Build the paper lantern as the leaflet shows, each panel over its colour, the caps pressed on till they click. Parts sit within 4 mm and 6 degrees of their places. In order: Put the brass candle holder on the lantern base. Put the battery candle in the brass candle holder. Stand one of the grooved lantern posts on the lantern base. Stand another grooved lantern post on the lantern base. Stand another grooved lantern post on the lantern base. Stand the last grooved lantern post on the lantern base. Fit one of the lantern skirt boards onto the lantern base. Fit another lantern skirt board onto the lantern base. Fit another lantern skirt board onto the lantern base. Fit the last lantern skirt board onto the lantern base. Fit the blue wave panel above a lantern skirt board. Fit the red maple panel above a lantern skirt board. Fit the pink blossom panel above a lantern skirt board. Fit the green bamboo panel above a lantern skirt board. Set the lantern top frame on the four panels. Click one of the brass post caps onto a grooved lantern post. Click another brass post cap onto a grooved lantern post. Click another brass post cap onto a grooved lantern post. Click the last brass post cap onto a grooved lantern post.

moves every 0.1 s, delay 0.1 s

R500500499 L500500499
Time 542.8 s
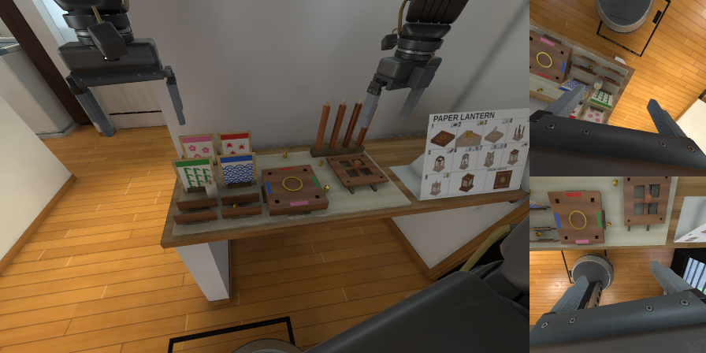C543 R570558356500600500594500534110e604486299 L446548332500600500406500467110e434474257 E479543

R501498499 L500498498
R501492499e495492505 L501492499e500495506
R501483498e496484505 L501483499e500486506
R500476498e495477505 L501476498e501480506
R500472498e493475503 L500471498e502480504
R500473499e493476504 L500473498e502480505
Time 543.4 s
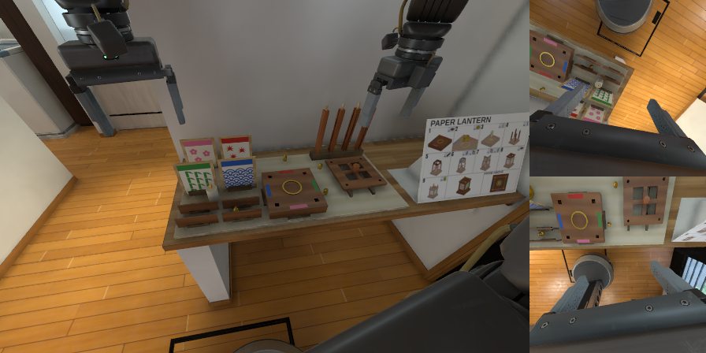C543 R570557356500600500594500534110e604486299 L446547332500600500406500467110e434474257 E479543

R500475499e494477504 L500475499e501481506
R501478499e495478505 L501479499e500482506
R501478499e495478505 L501478499e500482506
R501478499e496478505 L501478499e500481506
R500478498e496478506 L500477498e500481506
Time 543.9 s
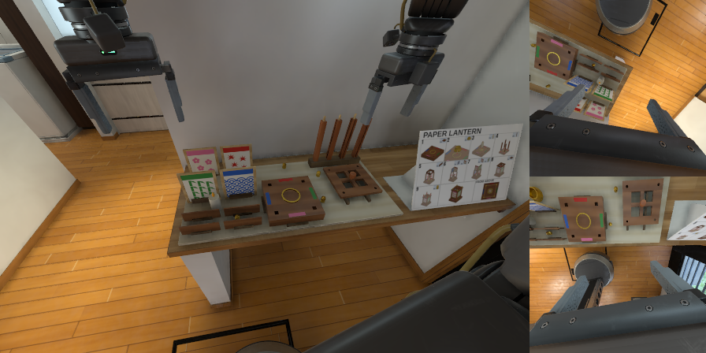C543 R570556355500600500594500534110e603485299 L446546332500600500406500467110e435473257 E479543

R500479498e496479506 L500479498e500481507
R500484498e498481507 L500484498e498482508
L501492499
R501498499
hold
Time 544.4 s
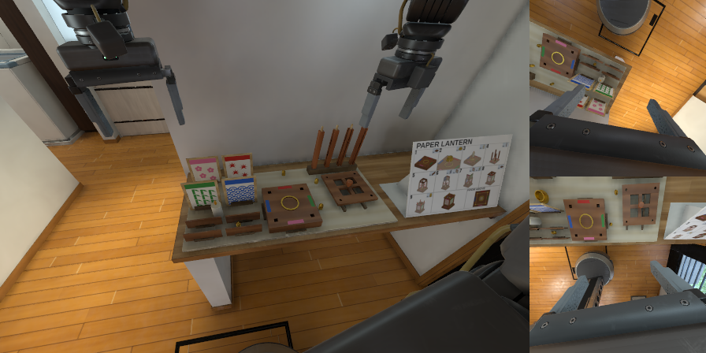C543 R570558355500600500594500534110e604486299 L446548332500600500406500467110e434474257 E479543

hold
hold
hold
B500500498
B500500492
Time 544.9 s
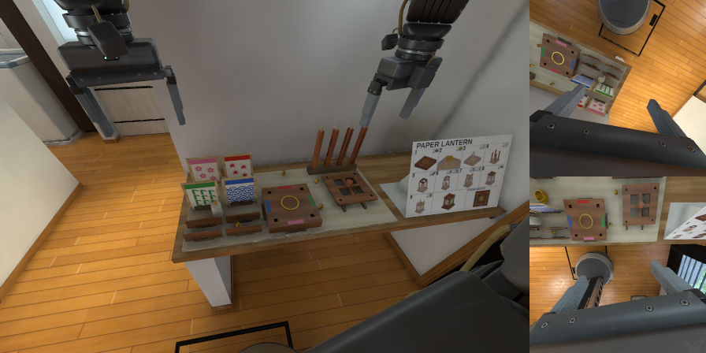C543 R570557355500600500594500534110e604486299 L446548332500600500406500467110e434474257 E479543

B500500483
B500500473
B500500463
R503500498 L503500499 B500500453
L502500500 B500500445
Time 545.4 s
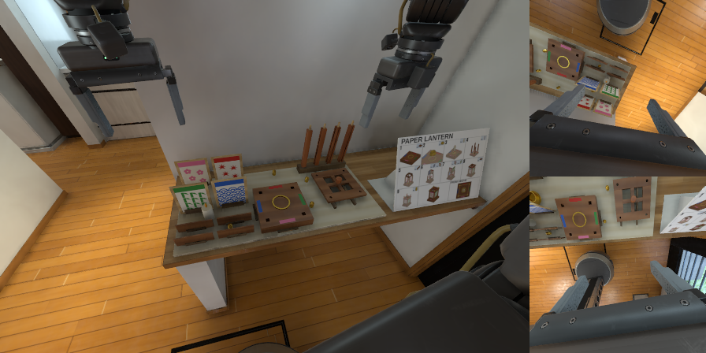C543 R570557356500600500594500534110e604486300 L446547332500600500406500467110e434474258 E479543

B500500438
B500500432
R499500502 L499500503 B500500426
B500500421
B500500417
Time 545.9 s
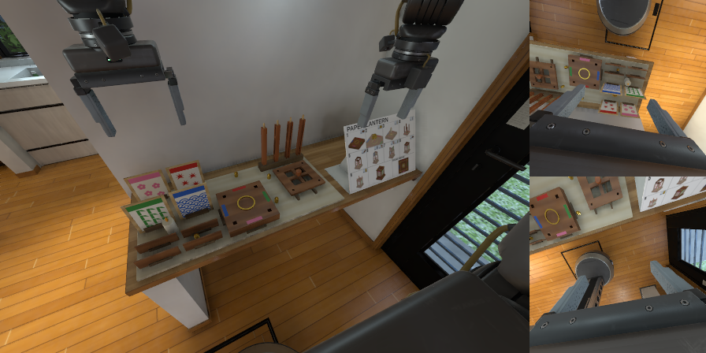C543 R570558357500600500594500534110e605486299 L446548334500600500406500466110e435475262 E479543

R503499498 B500500414
B500500412
B500500414
B500500415
B500500419
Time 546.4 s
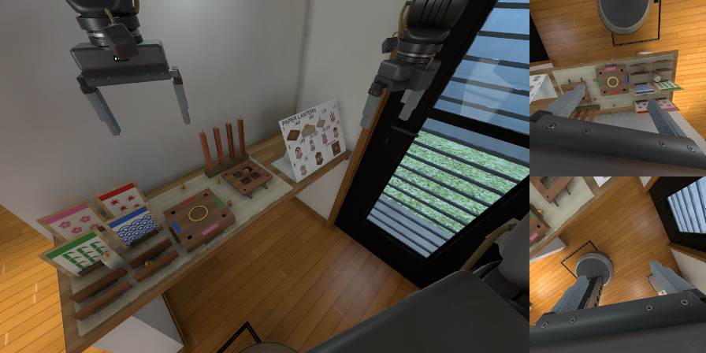C543 R573558358500600500594500534110e607487303 L448548335500600500406500467110e439475263 E479543

R501496494 B500500421
B500500427
B499500432
R499500500 B499500440
B500500447
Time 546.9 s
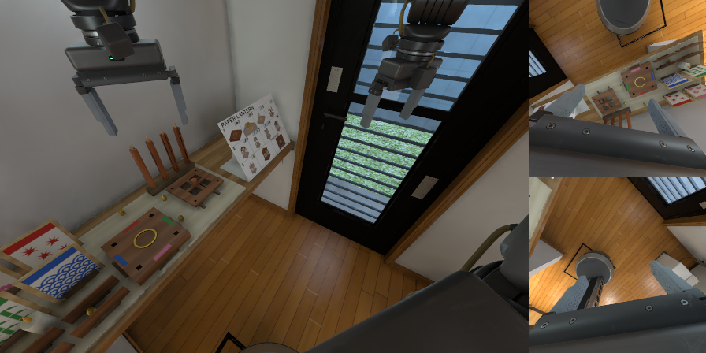C543 R572557357500600500594500534110e605487302 L447548334500600500406500467110e436475261 E479543

L503500502 B500500455
R501500500 B500500463
B500500473
B500500485
R498500501 L498500500 B501500495
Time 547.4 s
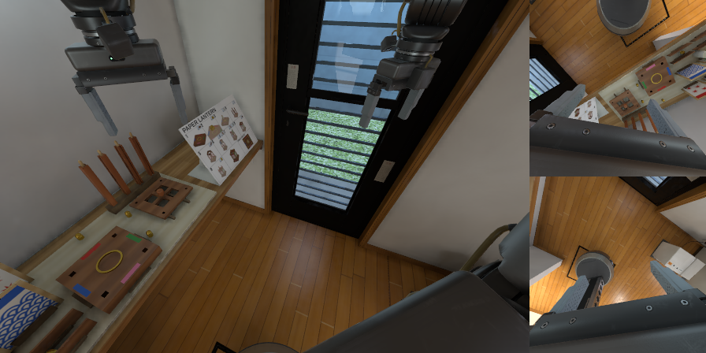C543 R571558357500600500594500534110e603487303 L447548334500600500406500466110e435475261 E479543

B509500500
B524500501
B539500500
R497502507 B551500500
B559500500
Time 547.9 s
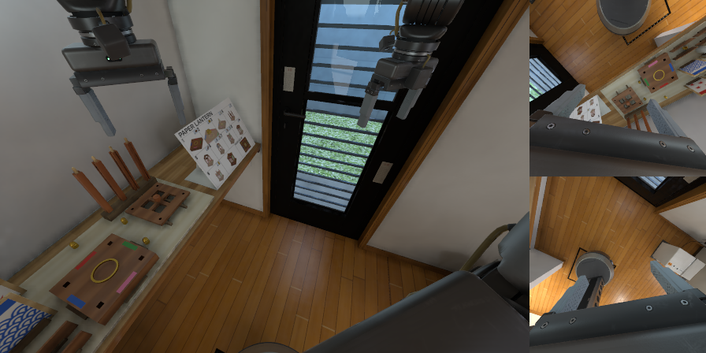C543 R570557358500600501594500534110e601487305 L446547334499600501406500467110e432475263 E479543

B561500500
B558500500
L504498499 B550500500
B539500497
B524500499
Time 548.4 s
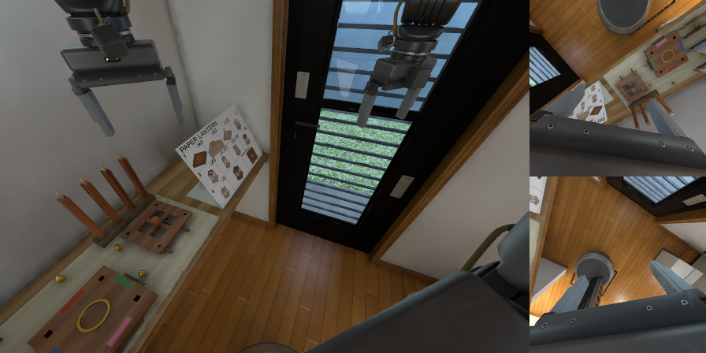C543 R569558357500600500594500533110e599486302 L445548334500600500406500467110e431475260 E479543

B509500502
B502500510
B502500521
R508502502 B504500533
L503502507 B506500545
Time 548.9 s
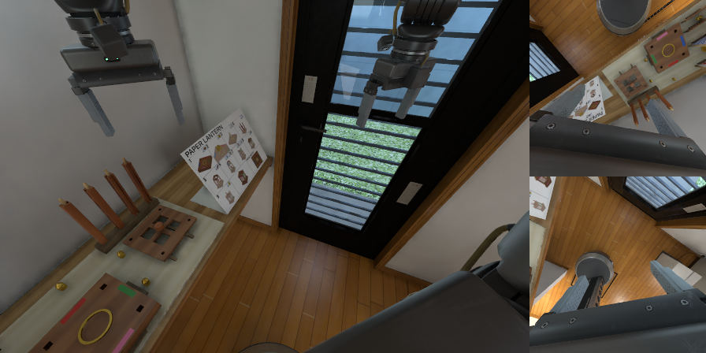C543 R570557358500600501594499534110e602486306 L446547334501600501406501466110e434475264 E479543

R494502507 B508500555
R486497501 B510501563
B511501571
B512501576
L501500499 B512501579
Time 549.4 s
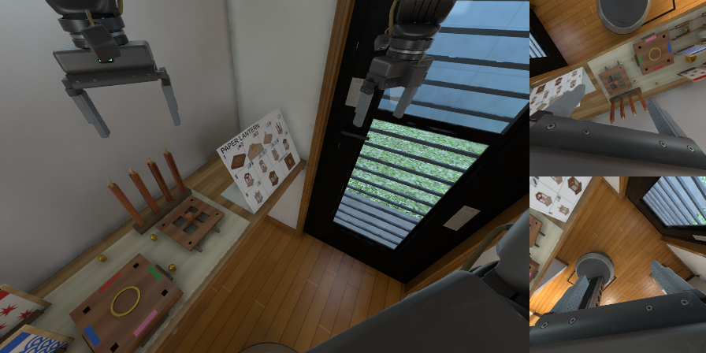C543 R567557357500600500594500534110e598486303 L443548333500600500406500466110e430475260 E479543

R505504503 B513501582
B513501582
B513501582
B512501579
B511501572
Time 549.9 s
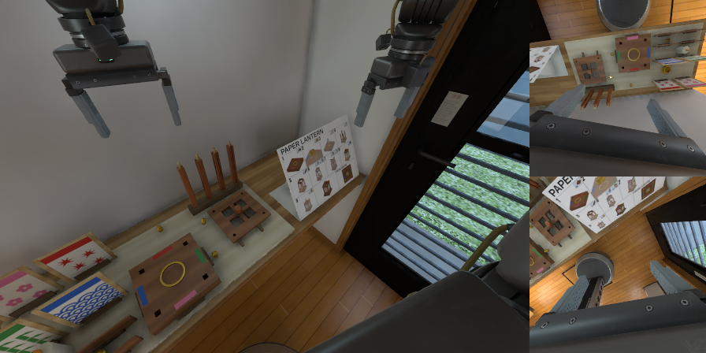C543 R567558357499600499594501534110e597486301 L443547333499600500406499467110e428474258 E479543

B510501565
R504503502 B509501557
L505500500 B508501547
B506500536
R497499497 B504500524
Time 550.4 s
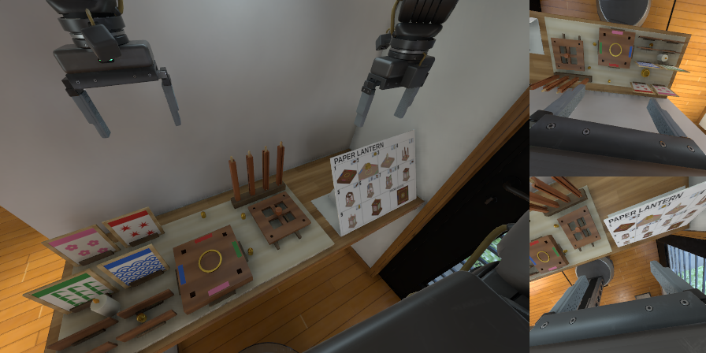C543 R568558357500600500594500534110e598486302 L443548333500600500406500467110e429474259 E479543

R498499497 B502500513
R502500498 L501500500
hold
hold
hold
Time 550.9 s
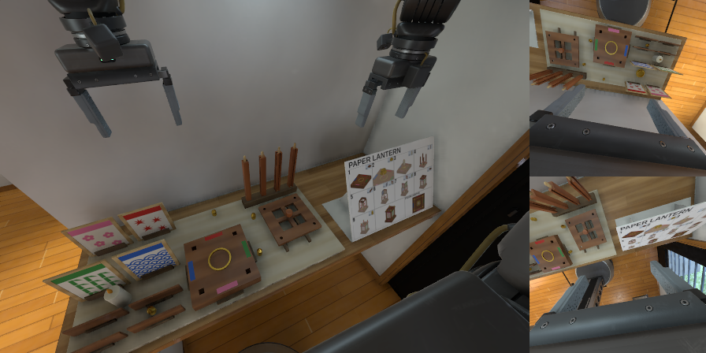C543 R568558357500600500594500534110e599486302 L444548333500600500406500467110e430475260 E479543

hold
hold
hold
R500501500
hold
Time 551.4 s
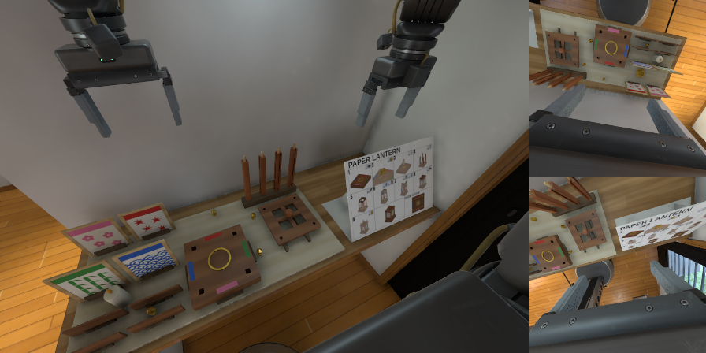C543 R568557357500600500594500534110e599486302 L444548333500600500406500467110e430475260 E479543

hold
hold
E512503
E537509
E565516
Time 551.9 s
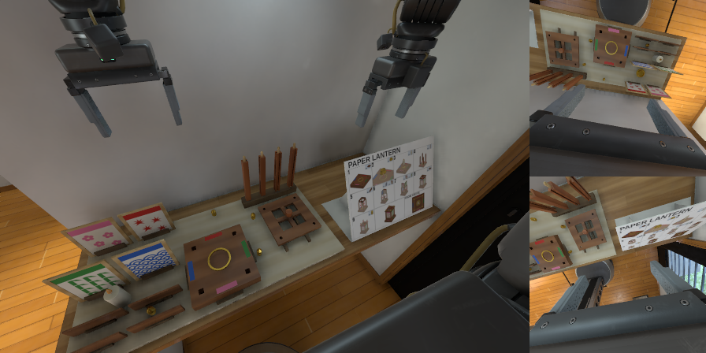C543 R569558356500600500594500533110e600486301 L445548333500600500406500467110e430474260 E480543

E579520
E571518
hold
hold
hold
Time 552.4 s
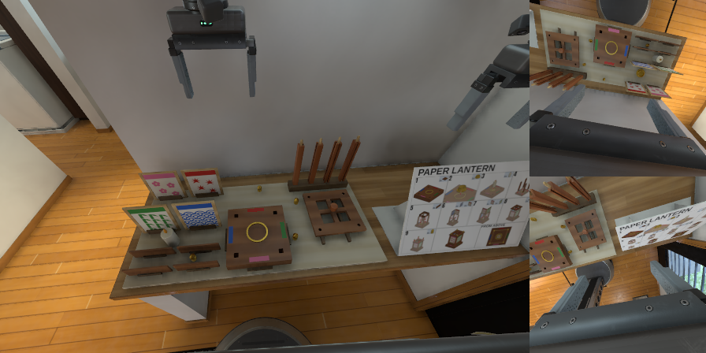C548 R606556327500600500600500501110e617484265 L481546346500600500400500499110e444473281 E498548

hold
hold
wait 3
R500500499
R502499498501501500500
R505499496501501501500
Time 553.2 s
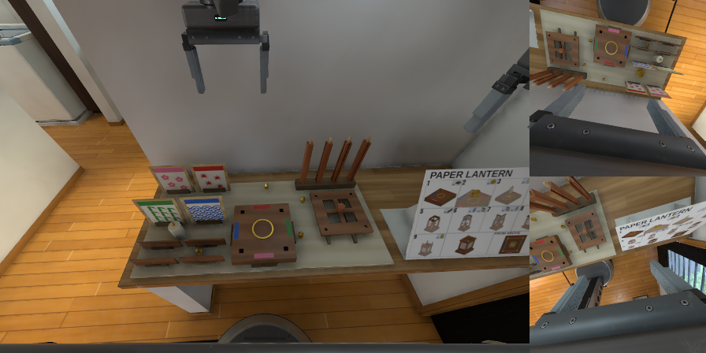C548 R609556324500600500600500498110e618484262 L484546346500600500400500502110e445473282 E500548

R507498494502501502500
R510498492502502502500e512504484
R512498490503503502500e512504480
R514498488504503503500e515506477
R515498487504502504500e518509475
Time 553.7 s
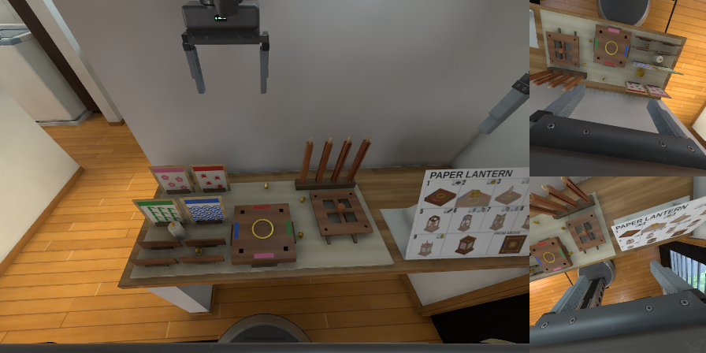C548 R613555321497600503600503495110e622485256 L484546346500600500400500502110e445473282 E500548

R517499485504502504500e519511473
R517502484505503505500e520514471
R516504484505503506500e521517470
R515506483505502506500e522520470
R513508483506501507500e523524469
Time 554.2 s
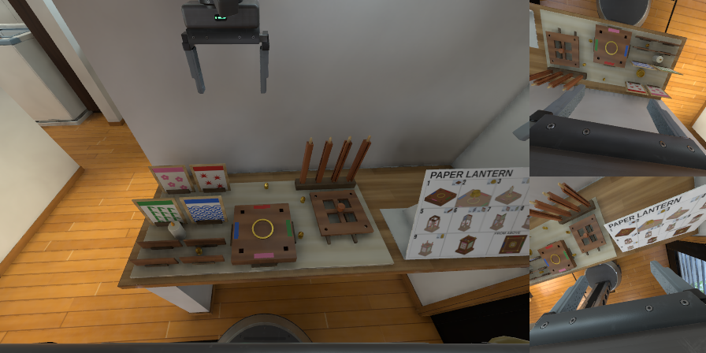C548 R622555314489599512599512491110e630490242 L484546346500600500400500502110e445473282 E500548

R510511484506501508500e524528469
R508514486506500509500e523531471
R504517488506499510500e523535474
R499518491507497510500e522539477
R494519494507496511500e521542481
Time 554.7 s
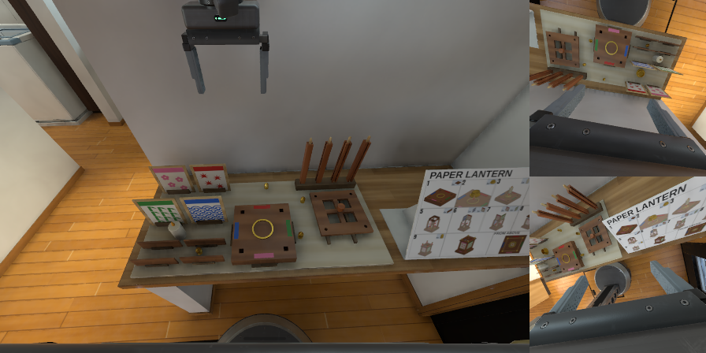C548 R627561306475594523596527493110e641504227 L484546346500600500400500502110e445473283 E500548

R490521497507495511500e520544486
R484522501507493511500
R479523505508491511500
R473523510508489512500e516550507
R468523514508487511500e514551516
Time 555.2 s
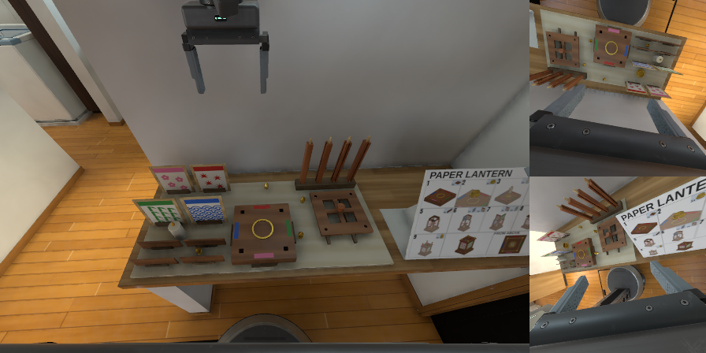C548 R622571305455584531589545507110e650525221 L484546346500600500400500502110e445473283 E500548

R462523518507485511500e511548526
R457523521507483510500e507544534
R452522524507481509500e504539542
R446519525507479507500e500534548
R443516524507478505500e495526553
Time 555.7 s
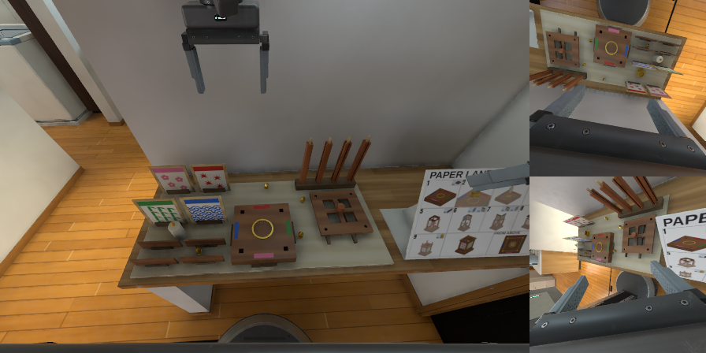C548 R603582314433570526573557537110e656549235 L484546346500600500400500502110e445473282 E500548

R441512522507476502500e489516558
R440509519508476500500e487506558
R442505516508476497500e483496558
R445504512508477495500e480488554
R449502509508477492500e476480553
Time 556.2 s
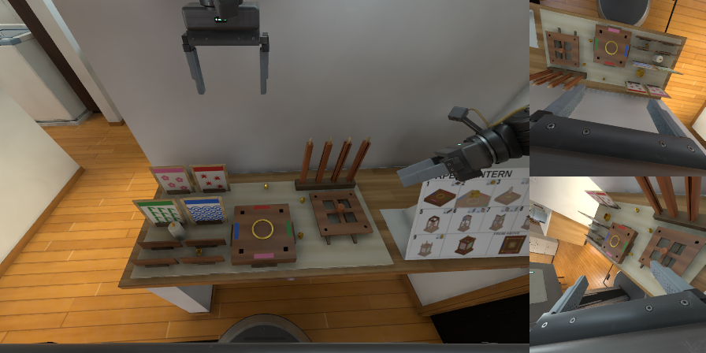C548 R575589325425566505550552569110e651556265 L484546346500600500400500502110e445473282 E500548

R455501507508478490500e473473548
R461500505509479489500e472468541
R468500504509480487500e471462535
R475500503509482486500e470458528
R482500504508484485500e471457522
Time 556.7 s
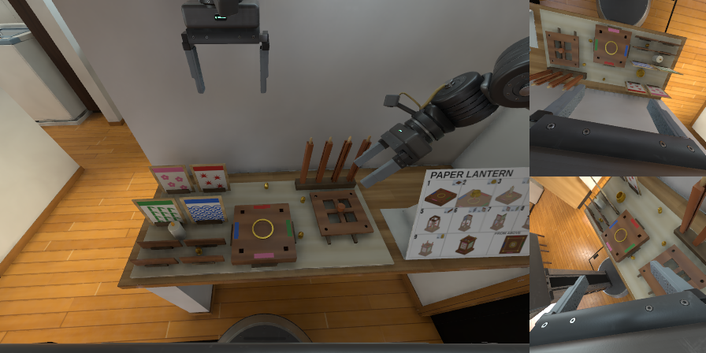C548 R554589329439578488527534590110e637542290 L484546346500600500400500502110e445473282 E500548

R488499504508485485500e471457516
R494497505508487484500e471457511
R498496506508488484500e472458506
R502495507508490485500e473460502
R505494507507492485500e476463498
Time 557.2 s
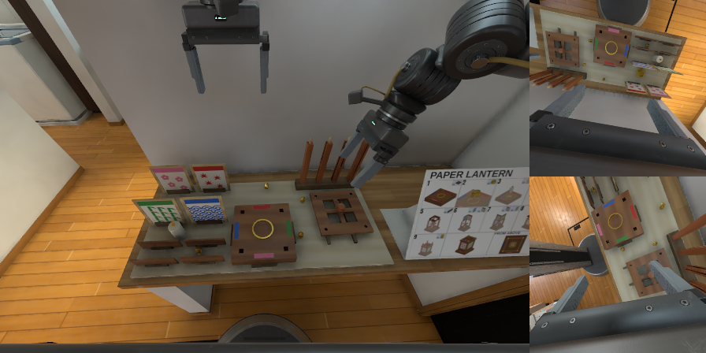C548 R549588332465593488510517598110e620519299 L484546346500600500400500502110e445473282 E500548

R508493507507493486500e478467496
R509493507506494487500e480470494
R509492506505495488500e483473492
R509492505505497490500e485477492
R508492505504498491500e489481492
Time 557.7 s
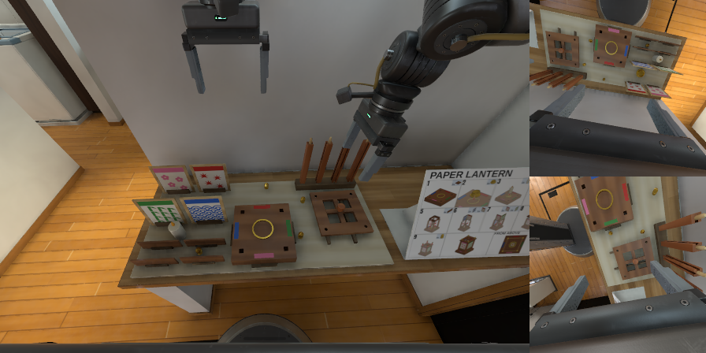C548 R554584335488599495500505600110e607503299 L484546346500600500400500502110e445473282 E500548

R507493505503498493500e492485493
R505495503502498495500e494490494
R503497502502499496500
R501499501
hold
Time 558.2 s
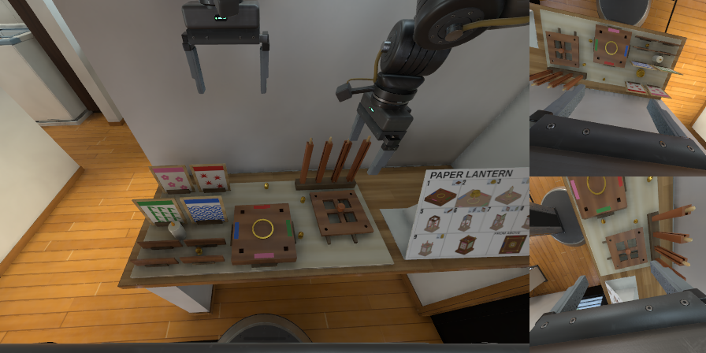C548 R557581337499600499497500600110e601495296 L484546346500600500400500502110e445473282 E500548

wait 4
R498501500
hold
hold
hold
R493503512 L492515502500492500500
R487507525500500500460 L484531504500484500500
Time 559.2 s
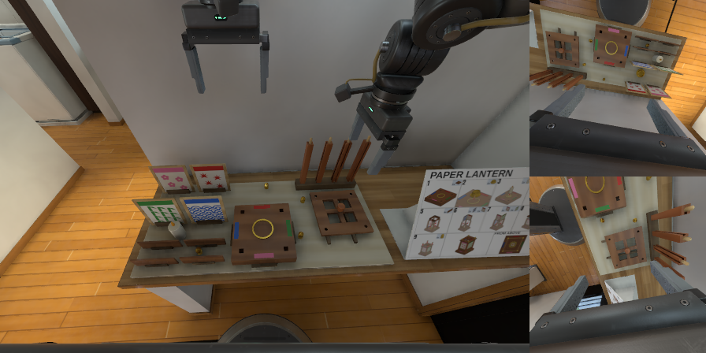C548 R557581337500600500497500600110e601495296 L484546346500600500400500502110e445473282 E500548

R480512540500500500460 L475548507500476500500
R476514549500500499460 L470556509500471499467e475518531
R474516553500500499460 L469561509500468499500e466527540
R474516553501500499461 L469561508500468500500e462536544
R475518552 L469561507500468500500e461544545
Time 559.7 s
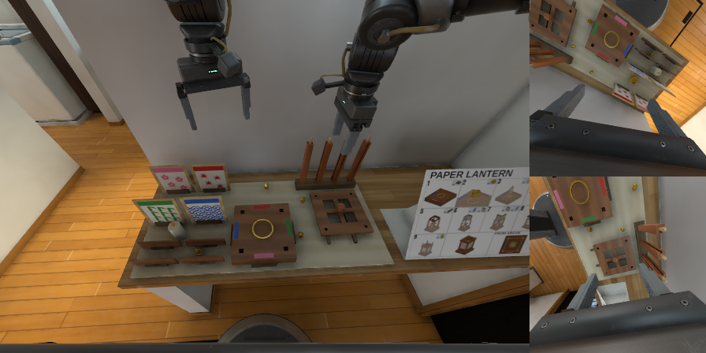C548 R549586356500600499497501600064e585500308 L473568349500600500408500462106e433480295 E500548

R476521551e455532526 L469561507500468500500e462549542
R480526543 L469561508500468500500e464553538
R484529533 L469562509500468500500e470552532
R491526519 L470561508500468500500e473553527
R496520508 L471561507501468500500e477550521
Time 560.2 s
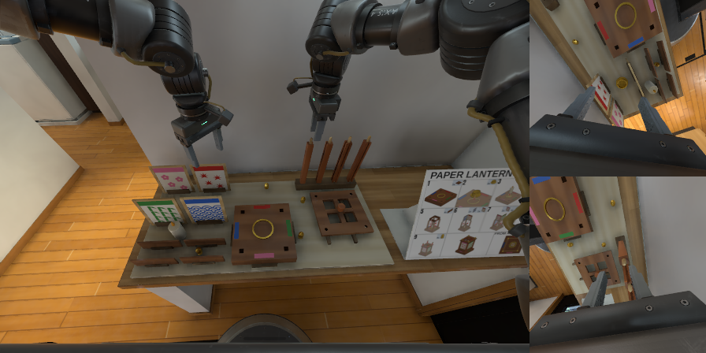C548 R540595377500600499497501600039e563515320 L460595353500600500437500422077e413504315 E500548

R500513501e509513505 L471561506501469501500e482548517
R500507500e510510504 L472562507501470501500e487545514
L476563507500475500500e487551513
L480564506500480499500e489554511
L487558503500487499500
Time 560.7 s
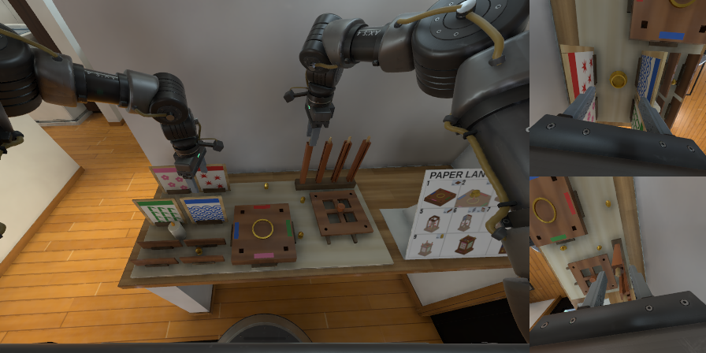C548 R538603380500600500497500600039e561521323 L445629358500600500490500400077e402529323 E500548

L493550501501493500500
L499538500
L500527500
R499501500 L500516500
L499509500
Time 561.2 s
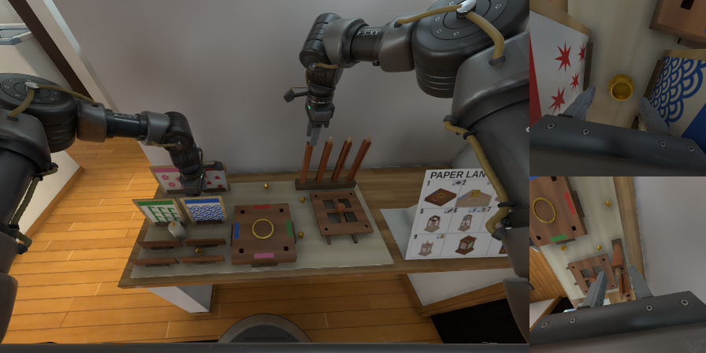C548 R538603380501600500497500600039e561521323 L442651359500600500503500400077e401547326 E500548

L499503500
hold
hold
hold
hold
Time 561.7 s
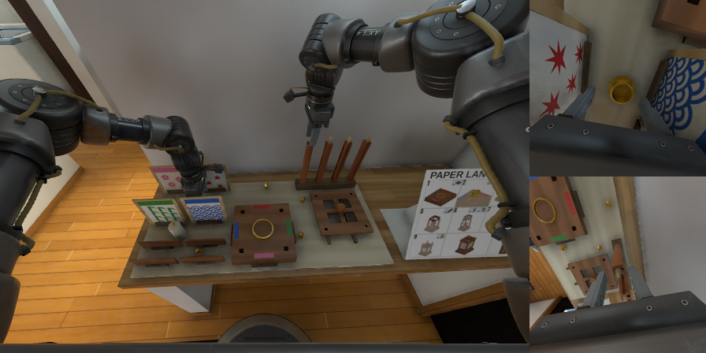C548 R538603380501600500497500600039e561521323 L442653359500600500502500400077e402548327 E500548

hold
hold
L499501500
L498502500
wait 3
L499509501500499500500
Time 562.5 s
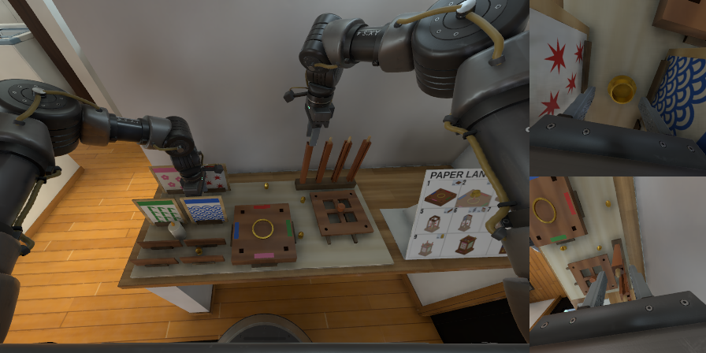C548 R538603380501600500497500600039e562521323 L441654359500600500502500400077e401549326 E500548

L499516501
L498520501
L498516501
L499511500
L500507500
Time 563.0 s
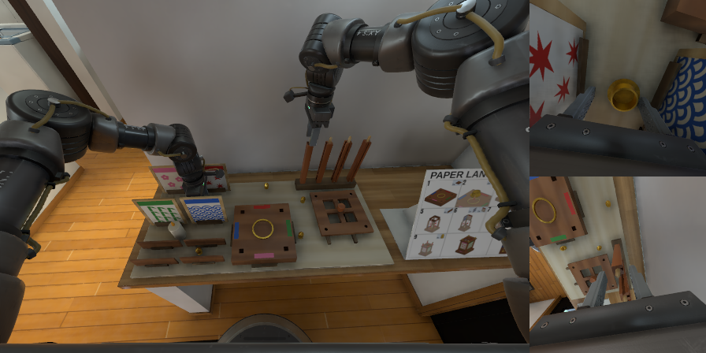C548 R538603380501600500497500600039e562521323 L441660359500600500503500400077e403553327 E500548

hold
hold
hold
L499501500499500500460
L499501500499500500460
L499501500500500500460
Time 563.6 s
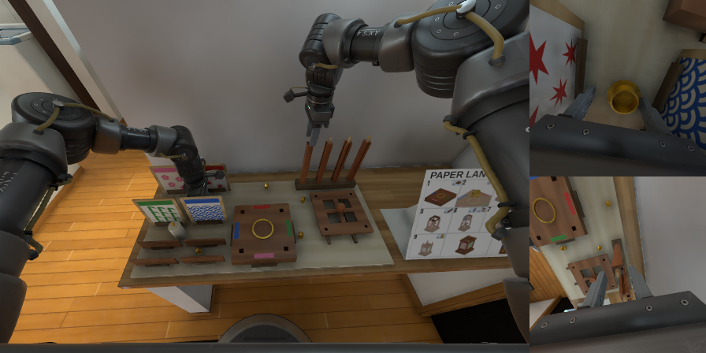C548 R538603380501600500497500600039e562521323 L441661359500600500503500400077e403554327 E500548

hold
L499500500500500499460
L499500500500500499460
L499501500500500500490
L499501500500500500490
